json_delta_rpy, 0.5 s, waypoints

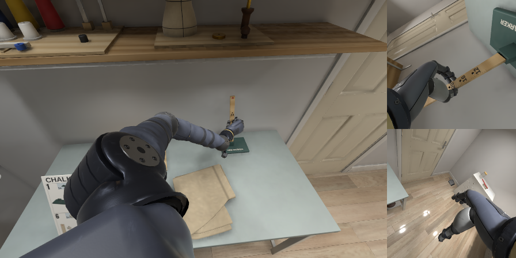R 493 -361 1432, 0 0 -100, 100 0 0, 96, tips 15 -12 123, 21 106 124, 4 106 125, -13 107 122, -28 104 102. L 649 527 937, 47 86 -22, -88 46 -10, 18, tips 14 -30 124, 24 -63 126, 6 -63 125, -10 -44 56, -22 -42 51. Base. Head 57 45. Camera 94 69 1560, 38 60 -70, 84 -54 0

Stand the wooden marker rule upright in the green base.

{"right": {"position": {"x": 0.0, "y": -0.1, "z": 0.0}}, "left": {"position": {"x": -5.3, "y": -31.2, "z": -4.1}, "rotation": {"roll": 12.1, "pitch": -2.2, "yaw": -1.1}, "grip": 0.03, "thumb": {"thumb_x": 4.6, "thumb_y": -32.1, "thumb_z": -14.1}, "index": {"index_x": -3.5, "index_y": 17.0, "index_z": -7.1}, "middle": {"middle_x": -0.9, "middle_y": 16.8, "middle_z": -8.0}, "ring": {"ring_x": -0.1, "ring_y": 0.6, "ring_z": 0.2}, "little": {"little_x": 0.5, "little_y": 0.4, "little_z": 0.4}}, "base": {"forward": 0.1, "left": 0.0, "turn_left": 0.0}, "head": {"pan": -0.1, "tilt": 0.0}}
